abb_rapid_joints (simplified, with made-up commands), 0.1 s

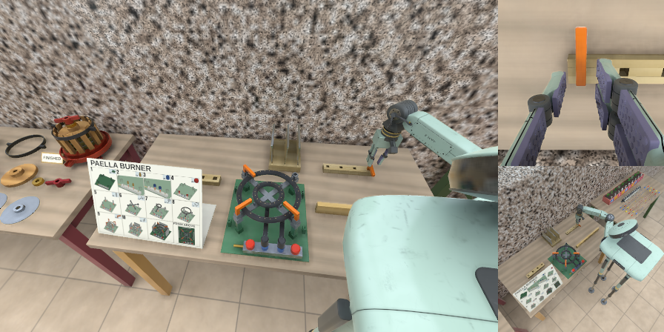R joints 61 99 -81 96 -81 96 -145, 743 -113 98, 2 0 -100, -2 100 0, 30. Torso joints 611. Base. Camera -10 300 785, 68 13 -72, 15 -99 -3
MoveAbsJ [61.1,99.0,-81.4,95.6,-81.0,96.5,-145.2], v10, fine, tool0;
g_MoveTo 29.7;
Set_torso [610.9];
Set_base [0.0,0.0,0.0];

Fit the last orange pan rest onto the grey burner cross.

MoveAbsJ [62.0,97.1,-82.8,97.8,-83.8,93.3,-144.6], v150, fine, tool0;
